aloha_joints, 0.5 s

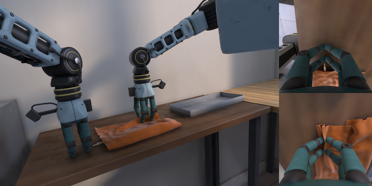R joints 91 2 -116 75 -82 66 81, 463 35 16, 0 -1 -100, -99 16 0, 0, tips 19 -9 132, 19 7 132, -19 6 131, -19 -13 131. L joints 99 66 -125 116 -99 64 52, 399 286 17, 0 0 -100, 100 2 0, 0, tips 18 5 131, 19 -7 131, -19 -6 131, -19 6 131. Torso joints 642. Base. Camera -17 326 216, 85 -49 -18, -51 -85 -11
[1.727, 1.154, -2.182, 2.021, -1.728, 1.124, 0.902, 0.00, 0.018, 0.005, 0.131, 0.019, -0.007, 0.131, -0.019, -0.006, 0.131, -0.019, 0.006, 0.131, 1.582, 0.030, -2.021, 1.306, -1.440, 1.144, 1.408, 0.00, 0.019, -0.009, 0.132, 0.019, 0.007, 0.132, -0.019, 0.006, 0.131, -0.019, -0.013, 0.131, 0.642, 0.000, 0.000, 0.000]

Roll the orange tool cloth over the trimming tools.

[1.727, 1.155, -2.182, 2.023, -1.729, 1.125, 0.903, 0.00, 0.018, 0.002, 0.129, 0.019, -0.002, 0.128, -0.019, -0.001, 0.129, -0.019, 0.002, 0.129, 1.631, 0.054, -1.999, 1.376, -1.425, 1.170, 1.443, 0.00, 0.019, 0.002, 0.127, 0.019, -0.010, 0.124, -0.019, -0.009, 0.124, -0.019, 0.000, 0.126, 0.641, 0.000, 0.000, -0.001]
